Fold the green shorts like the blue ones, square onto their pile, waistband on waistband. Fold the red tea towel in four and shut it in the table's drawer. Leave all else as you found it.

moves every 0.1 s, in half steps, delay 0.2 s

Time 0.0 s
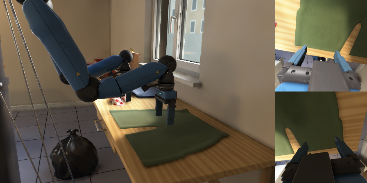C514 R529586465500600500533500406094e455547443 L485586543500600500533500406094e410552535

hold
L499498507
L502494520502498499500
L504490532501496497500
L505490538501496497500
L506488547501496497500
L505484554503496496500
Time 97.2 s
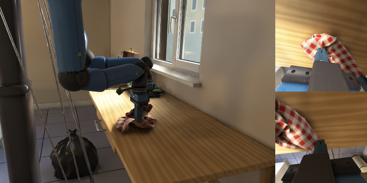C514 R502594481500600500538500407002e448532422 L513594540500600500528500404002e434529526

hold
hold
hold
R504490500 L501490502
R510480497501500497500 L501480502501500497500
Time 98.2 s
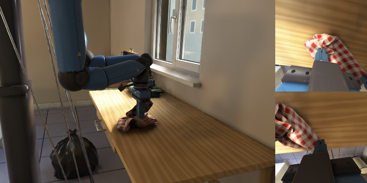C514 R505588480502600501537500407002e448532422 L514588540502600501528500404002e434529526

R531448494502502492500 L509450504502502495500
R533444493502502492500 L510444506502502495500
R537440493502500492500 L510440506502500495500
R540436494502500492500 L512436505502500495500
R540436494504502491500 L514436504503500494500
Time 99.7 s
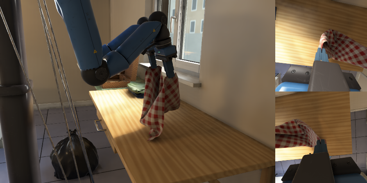C514 R537539476530595512535501406002e465529433 L525540544527596508529500404002e442526528

R547438501505502484500 L525438509505500484500
R548440503505502484500 L525440509505498484500
R543444503506502485500 L523444508505498484500
R539448504505502488500 L523448508506498485500
R536454503505500488500 L520452507504498486500
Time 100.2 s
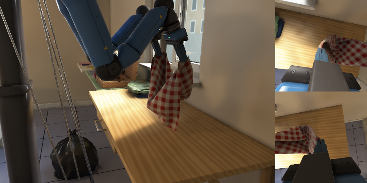C514 R550522477544589516534500406002e475526438 L531523547542590513530499405002e448524529

R534458504503500489500 L517458506503500489500
R528464505504502491500 L517464506503500489500
R524468502502502492500 L515468506502498492500
R520474503503500494500 L512472505502498492500
R517478502502500495500 L508480502
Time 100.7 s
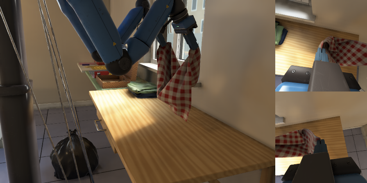C514 R560510478552583519533501406002e483522441 L537511549552584516531499405002e454521530

R509488500 L505488502501500497500
hold
hold
hold
hold
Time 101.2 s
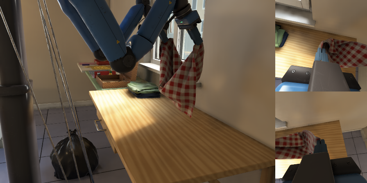C514 R564506478556581520533500406002e486520442 L539506550555581518532499405002e456519530

hold
R499500498 L498500497
hold
R499498498
hold
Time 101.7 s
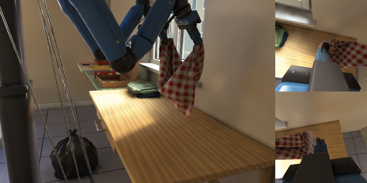C514 R563506478556581520533500406002e486520442 L539506550555581518532499405002e456520530

hold
hold
hold
hold
hold
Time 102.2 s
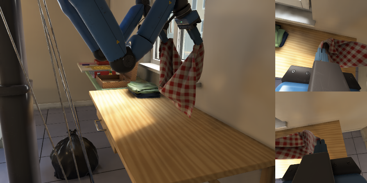C514 R563506478556581520533500406002e486520442 L539506549555581518532499405002e456520530

R500500496499496498500 L498498501503504501500
R501500493495492498500 L497500504507508501500
R501500490492490498500 L497500506508512502500
R503498489491488496500 L495498507510514501500
R502498487488484495500 L495498507511516503500
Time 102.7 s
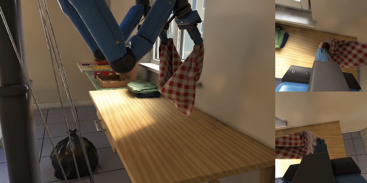C514 R564506477556581520536498407002e486520442 L539506550556581518529501404002e456520530

R503500485485482494500 L495500507514518504500
R504500482485480494500 L494500510516520505500
R503500480484478493500 L492500511516522505500
R504498479482476492500 L493500513517526506500
R506498478480474493500 L492500514520528507500
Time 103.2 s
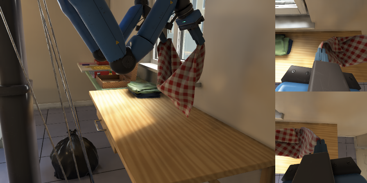C514 R565506473556580520552485416002e486521439 L538506552556581519511515402002e454520531

R506498478480472493500 L492498514522528506500
R503500477480472493500 L492500514521528504500
R505500476480472493500 L493500513519528505500
R505500476480472493500 L493498513520528507500
R505498476480472493500 L492498514522528506500
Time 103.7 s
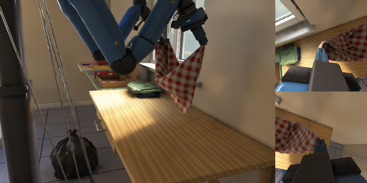C514 R566506467557580519569466436002e487521436 L536506556556580519484533407002e453521533

R506498478480472493500 L493500516521528504500
R506498478479472491500 L493500516521528504500
R503500477479472491500 L492498514520526507500
R503500477480472493500 L493498513520526507500
R505498476480472493500 L493500513522528506500
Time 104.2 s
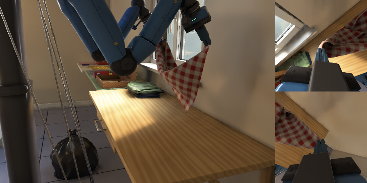C514 R568506462557580519579453462002e487521434 L534506560557580519461547421002e452521534

R505498476480474493500 L492500514522528506500
R505500476480474493500 L492500514519528505500
R504500479482474492500 L493500513519526505500
R504500482483476494500 L493498513516524505500
R504500482485478494500 L494498510516522505500
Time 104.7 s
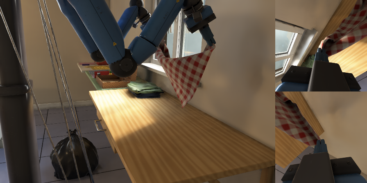C514 R569506455558579519581442496002e487522431 L532506564557579520438558447002e450522536

R503500485485480494500 L494500510514520504500
R504498486488484495500 L495500507512516505500
R502498487491486496500 L495498507511514503500
R501500490491488496500 L497498506510512501500
R502500492492490498500 L497500504507510501500
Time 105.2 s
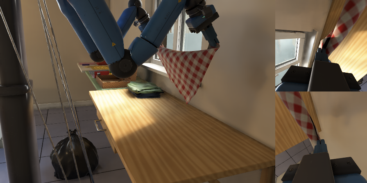C514 R570506451558579520577439517002e487522429 L531506566558579519428561466002e450522537

hold
R499498498
L500498500501500502500
hold
hold
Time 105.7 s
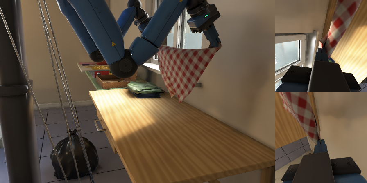C514 R571506449558579520575439526002e488522428 L530506567558579519426562474002e449522537

hold
hold
L498500501
hold
hold
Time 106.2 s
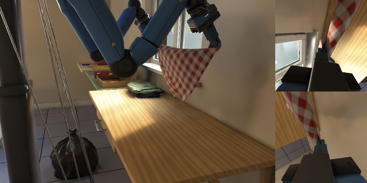C514 R571506449558579520575439526002e488522428 L530506567558579520425561474002e450522537

hold
hold
hold
hold
hold
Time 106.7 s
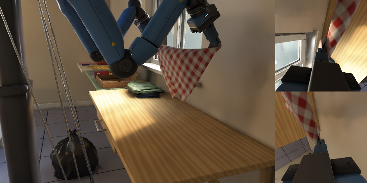C514 R571506449558579520575439526002e488522428 L530506567558579520425561474002e449522537

hold
hold
hold
hold
hold
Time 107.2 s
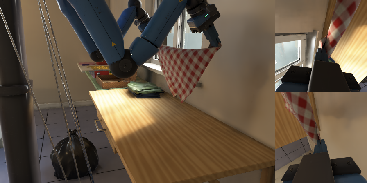C514 R571506449558579520575439526002e488522428 L530506567558579520425561474002e449522537

hold
hold
hold
hold
hold
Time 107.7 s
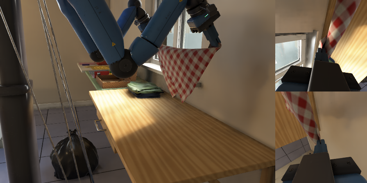C514 R571506449558579520575439526002e488522428 L530506567558579520425561474002e449522537

hold
hold
hold
R500500500 L500500500
R500510500e498510501 L500508500e500510500
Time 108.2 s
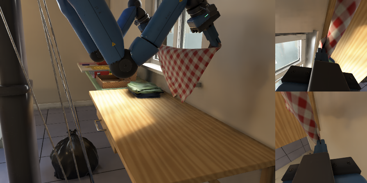C514 R571506449558579520575439526002e488522428 L530506567558579520425561474002e449522537

R500524500e498526501 L499522498e500524500
R500536500e497538499 L500536500e497538499
R500544500e495542498 L500546500e492544498
R500548500e492544498 L500550500e492544498
R500544500e495542498 L500544500e495542498
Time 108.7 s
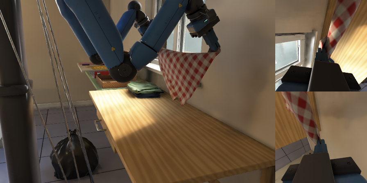C514 R571511449558579520575439526002e487527428 L530511567558579520425561474002e449527537

R499536498e500540500 L498536501e500538500
R499534498e502538499 L498534501e501538502
R500536500e500540500 L500536500e500540500
R500536500e500540500 L499536498e500540500
R500538500e500540500 L499538498e500540500
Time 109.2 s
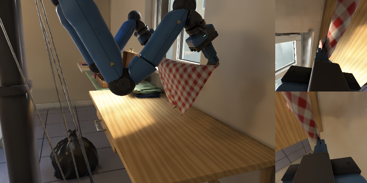C514 R571523449558579520575439526002e486538428 L530523567558579520425561474002e448538537

R500536500e500540500 L500538500e500540500
R498538501e500540500 L500538500e500540500
R497534499e501540502 L498534501e501540502
R499526498e508536502 L498526501e509536504
R500512500e507520501 Le506520503
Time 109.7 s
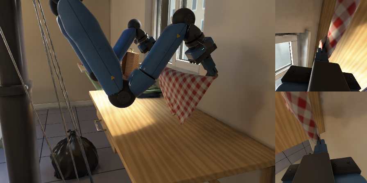C514 R571534449558579520575439526002e486549428 L530534567558579520425561474002e448549537

hold
hold
hold
hold
hold
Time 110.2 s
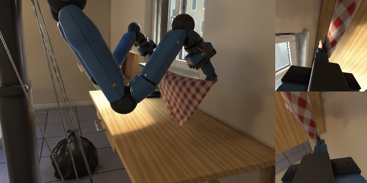C514 R571537449558579520575439526002e488553428 L530537568558579520425561474002e450553537

hold
hold
hold
hold
R495506491 L491506500
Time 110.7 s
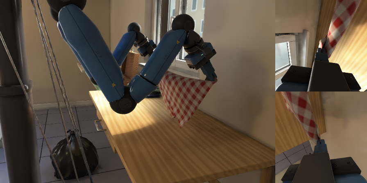C514 R571537449558579520575439526002e488553428 L530537567558579520425561474002e449553537

R489514485498500501500 L485514502499500503500
R485520481497500504500 L478520501
R481524479497500504500 L471524502500500504500
R475528475498500505500 L467530502498502505500
R471532473497500506500 L462534501498500508500
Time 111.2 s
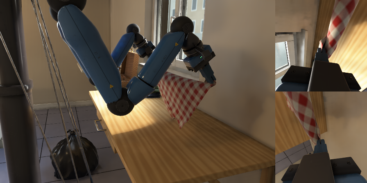C514 R568541446557580519576440526002e484555426 L526541568557580519424560474002e445555536

R464540472496500509500 L455538498499500510500
R458544471495500512500 L450542493497500511500
R455546473496500514500 L448546493495500512500
R452546476494500515500 L447546491494500515500
R453548478493500513500 L450548489495500516500
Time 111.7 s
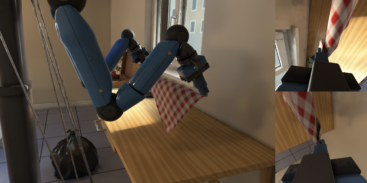C514 R560550439551584517580446527002e476558423 L516550567551584518420554473002e436559534

R455550482495500512500 L454550487496500514500
R459552484496500514500 L456552488496500514500
R460554486496500514500 L459554489496500514500
R460556486495500512500 L461556488496500514500
R463556487495500512500 L463556487497500511500
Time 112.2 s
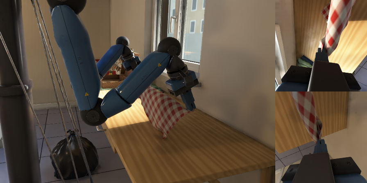C514 R548564434540591514586458529002e463562422 L503564564540591513414542470002e425562529

R464556486493500513500 L464556488497500511500
R464556486495500512500 L464558488495500512500
R465558487495500512500 L464558488496500514500
R466558489495500512500 L464556488498500513500
R466558489494500510500 L466558489497500511500
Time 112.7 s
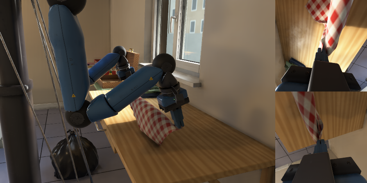C514 R537579430529595510590469531002e451563421 L493580560529595510410531469002e413563523

R465556487496500509500 L469558490496500509500
R469552490496500509500 L469552490496500509500
R475548491496500509500 L472546491498500508500
R479542491498500508500 L478540494498500508500
R482534492498500505500 L483536494499500507500
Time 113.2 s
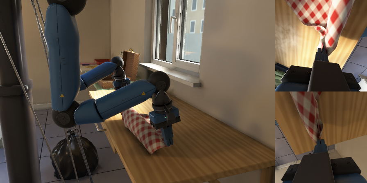C514 R528595427520598506592479532002e441563420 L484595557520598506408521468002e405563519

R485528494498500505500 L486528496499500507500
R488522495498500505500 L489522497
R495512498 L493512499
R499504498498500501500
hold
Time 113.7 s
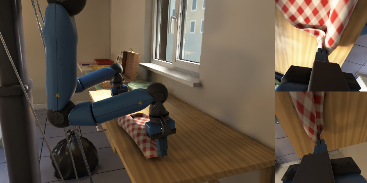C514 R523605425513599505594486532002e437563420 L479605556514599505406515468002e401562517

R500498500
L500500500
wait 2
L500500500498502501512
L500506500
L500514500500500500533
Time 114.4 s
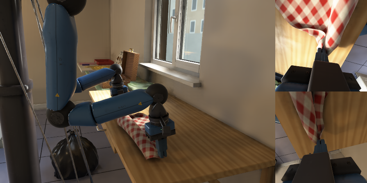C514 R523605425513599504594486532002e437563420 L479605556514599505406515468002e401562517

L500514500
L500510500
hold
hold
L500496500
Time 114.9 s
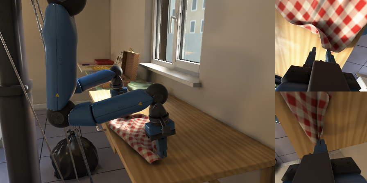C514 R523605425513599504594486533002e437563420 L479608556514599504406514468035e401562517

L500490500
L503480501501500502500
L508468502499500503500
L513458502497500504500
L517452502498500505500
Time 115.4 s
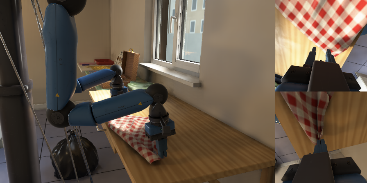C514 R523605425513599504594486533002e437563420 L479606556513599505406514468035e401563517

L523460503498500505500
L531474503497498506500
L545488498497498506500
L554496490498498505500
L564498483498496505500
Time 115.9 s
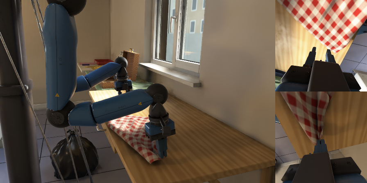C514 R523605425513599504594486533002e437563420 L485595556509600503406509467035e411563522

L571498476
L577500470499498503500
L580500467497496504500
L582498466497496504500
L580498467497498504500
